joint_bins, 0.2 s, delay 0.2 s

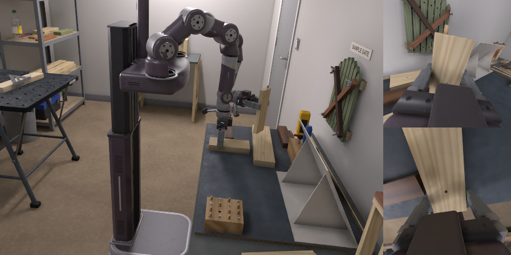R joints -29 50 45 86 13 -1 17, 328 -39 892, 0 -1 -100, -1 -100 1, 94. L joints 0 65 41 84 -36 -98 -6, 516 58 1052, 81 -59 0, -59 -81 0, 70. Torso joints 911. Base. Camera 281 -1456 1572, -6 91 -41, 99 9 6

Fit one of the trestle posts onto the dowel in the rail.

128 134 130 120 127 128 128 255 128 128 128 128 128 128 128 161 128 128 128 128
